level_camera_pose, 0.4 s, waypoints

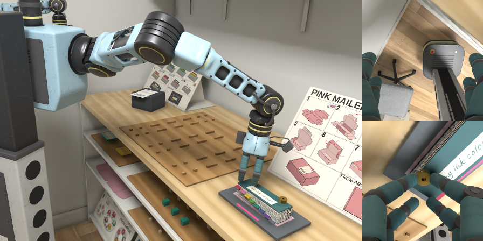R 202 472 810, -8 100 2, -29 0 -96, 12, tips 18 -12 131, 19 16 131, -19 13 131, -19 -12 131. L -501 301 1466, 0 100 0, 92 0 -39, 112, tips 19 66 131, 19 -66 131, -19 -66 131, -19 66 131. Base. Camera 538, 1 36 93, 100 -4 0
R551618453492600502471500404012t500500500i500500500m500500500r500500500 L375575617500600500592500461112t500500500i500500500m500500500r500500500 B500500500

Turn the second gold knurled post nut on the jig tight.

R551618453492600502470500404012t500499500i500499500m500501500r500499500
